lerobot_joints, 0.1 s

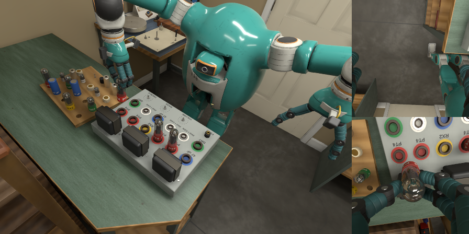R joints 116 59 -83 92 112 -90 -26, 487 -139 227, 0 3 -100, 11 99 3, 19, tips 0 -18 145, 12 19 146, -12 18 146. L joints 101 107 -64 114 -64 104 -56, 342 401 273, 0 0 -100, 0 -100 0, 126, tips 0 75 145, 12 -74 147, -12 -74 147. Torso joints 466. Base. Camera 824 298 650, -59 -35 -73, -61 79 11
{"right_j1.pos": 116.4, "right_j2.pos": 59.0, "right_j3.pos": -83.0, "right_j4.pos": 92.5, "right_j5.pos": 111.9, "right_j6.pos": -90.2, "right_j7.pos": -25.5, "right_grip.pos": 15, "right_thumb_x.pos": 0.0, "right_thumb_y.pos": -17.8, "right_thumb_z.pos": 144.8, "right_index_x.pos": 11.5, "right_index_y.pos": 19.0, "right_index_z.pos": 146.4, "right_middle_x.pos": -11.5, "right_middle_y.pos": 17.9, "right_middle_z.pos": 146.0, "left_j1.pos": 100.6, "left_j2.pos": 107.4, "left_j3.pos": -63.9, "left_j4.pos": 113.7, "left_j5.pos": -64.4, "left_j6.pos": 103.8, "left_j7.pos": -55.9, "left_grip.pos": 100, "left_thumb_x.pos": 0.0, "left_thumb_y.pos": 75.1, "left_thumb_z.pos": 145.4, "left_index_x.pos": 11.5, "left_index_y.pos": -74.0, "left_index_z.pos": 146.6, "left_middle_x.pos": -11.5, "left_middle_y.pos": -74.0, "left_middle_z.pos": 146.6, "t1.pos": 466.0, "forward.pos": 0.0, "left.pos": 0.0, "turn_left.pos": 0.0}

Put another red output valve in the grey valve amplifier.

{"right_j1.pos": 114.2, "right_j2.pos": 55.5, "right_j3.pos": -82.7, "right_j4.pos": 94.6, "right_j5.pos": 109.8, "right_j6.pos": -87.6, "right_j7.pos": -25.9, "right_grip.pos": 3, "right_thumb_x.pos": 0.0, "right_thumb_y.pos": 0.4, "right_thumb_z.pos": 136.7, "right_index_x.pos": 11.5, "right_index_y.pos": 1.8, "right_index_z.pos": 140.2, "right_middle_x.pos": -11.5, "right_middle_y.pos": 4.7, "right_middle_z.pos": 140.9, "left_j1.pos": 100.6, "left_j2.pos": 107.4, "left_j3.pos": -63.8, "left_j4.pos": 113.8, "left_j5.pos": -64.3, "left_j6.pos": 103.8, "left_j7.pos": -55.8, "left_grip.pos": 100, "left_thumb_x.pos": 0.0, "left_thumb_y.pos": 75.1, "left_thumb_z.pos": 145.4, "left_index_x.pos": 11.5, "left_index_y.pos": -74.0, "left_index_z.pos": 146.6, "left_middle_x.pos": -11.5, "left_middle_y.pos": -74.0, "left_middle_z.pos": 146.6, "t1.pos": 466.0, "forward.pos": -0.2, "left.pos": 0.0, "turn_left.pos": 0.0}
